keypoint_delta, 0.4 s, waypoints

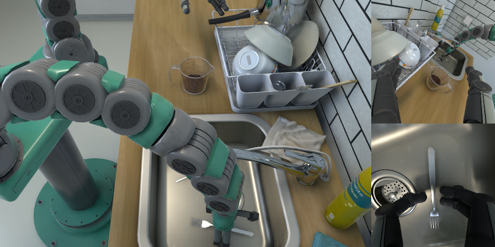R 114 858 285, 10 99 -2, -19 0 -98, 22, tips 0 -20 129, 12 19 130, -12 19 130. L 63 529 826, 39 40 -83, -78 -34 -53, 126, tips 0 75 145, 12 -74 147, -12 -74 147. Camera 1604, 1 80 60, 100 -1 0

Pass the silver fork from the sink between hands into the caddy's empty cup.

R499516500501499495503499504t500501500i500498501m500499501 L500500500
